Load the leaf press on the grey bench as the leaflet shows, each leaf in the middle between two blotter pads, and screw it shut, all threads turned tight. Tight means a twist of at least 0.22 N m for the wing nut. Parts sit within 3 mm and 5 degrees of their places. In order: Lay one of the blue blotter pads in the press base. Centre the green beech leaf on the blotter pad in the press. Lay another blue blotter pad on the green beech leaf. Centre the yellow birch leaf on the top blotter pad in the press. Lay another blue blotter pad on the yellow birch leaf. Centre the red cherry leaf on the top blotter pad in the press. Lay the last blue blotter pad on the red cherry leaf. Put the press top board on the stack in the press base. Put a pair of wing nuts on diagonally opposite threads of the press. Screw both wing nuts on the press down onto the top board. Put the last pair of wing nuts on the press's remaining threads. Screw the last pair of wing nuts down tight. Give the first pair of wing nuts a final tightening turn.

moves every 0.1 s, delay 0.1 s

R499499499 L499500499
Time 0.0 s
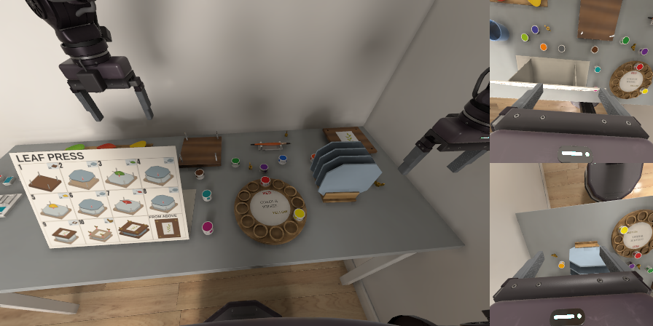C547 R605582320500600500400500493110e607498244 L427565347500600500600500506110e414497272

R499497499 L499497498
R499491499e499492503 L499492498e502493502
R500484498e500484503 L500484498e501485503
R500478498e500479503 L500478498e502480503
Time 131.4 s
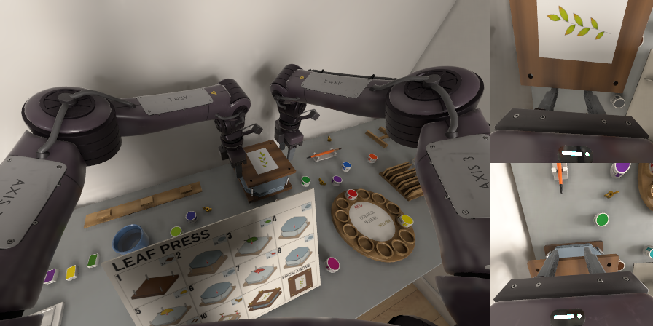C547 R539626376509600504536500407050e567537310 L492629358505600502537500407050e440541304

R493514495498499504500 L513508500501500498500
R492512494 L512507500501500498500
R492508494499499503500 L512504500
R491504494
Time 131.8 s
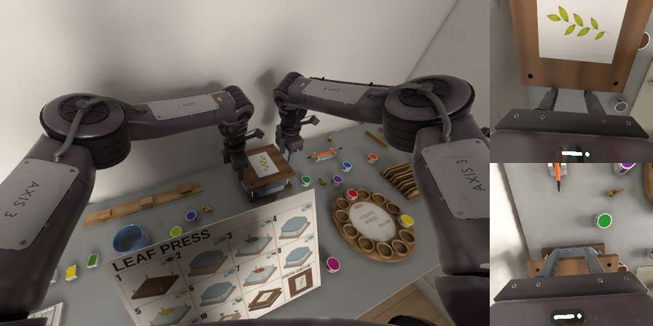C547 R540631376507600502537500407050e567540310 L493634358503600501537500407050e443544304

hold
hold
R489499495
hold
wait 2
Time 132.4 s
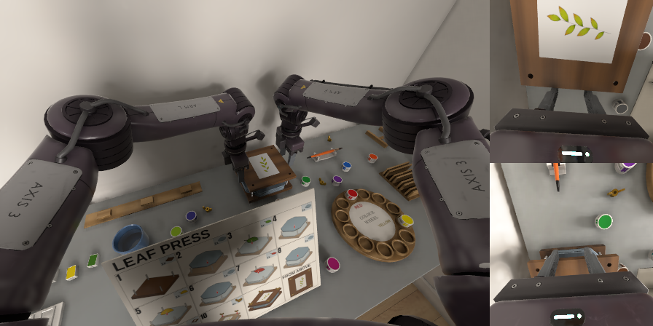C547 R540633376507600502537500407050e568540310 L494634358503600501537500407050e443544304

R488500495 L509497500
R488501495 L508498500501499497500
R488501495499498502500 L508499500
R488501495
hold
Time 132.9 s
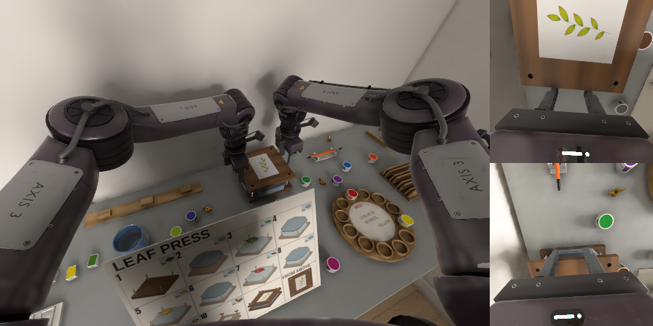C547 R540633376507600502537500407050e567541310 L494635358503600501538500407050e443545304

R489500494499499503500 L509497501
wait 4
R489499495
hold
hold
R489501495
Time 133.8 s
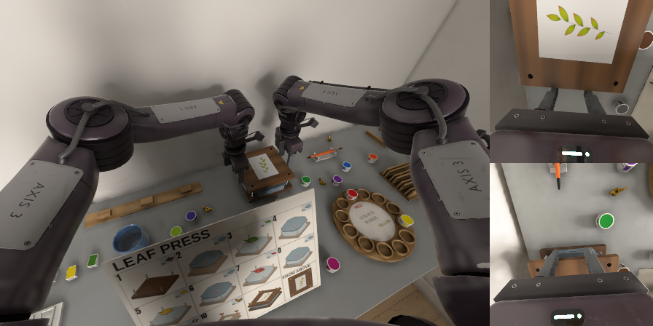C547 R540633376507600502537500407050e567541310 L493635358502600501538500407050e443545304

L509498501
R489503494 L509500501
R489504494 L509500501
R490504495 L510499501
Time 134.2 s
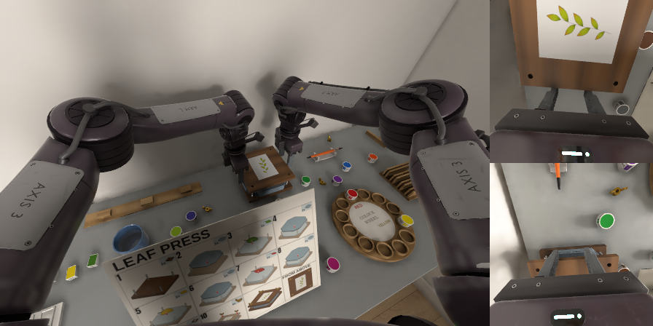C547 R540634376507600502537500407050e567541310 L493636358502600501538500407050e443545304

R490502495 L510499501
hold
hold
hold
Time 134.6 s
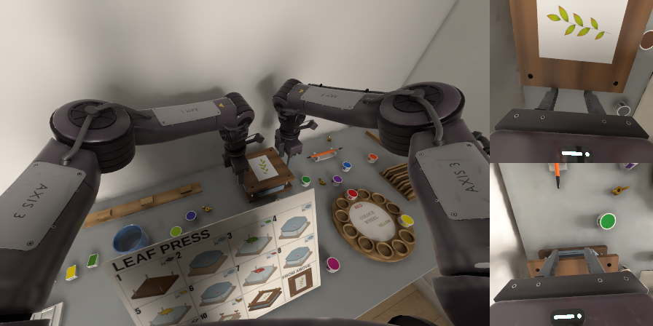C547 R540635376507600502537500407050e567542310 L493637358502600500538500407050e443546304

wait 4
R489501495 L509498501
R489504494 L509501501
R490507493 L510504500
R491507491 L511504498
R493505488 L513502494
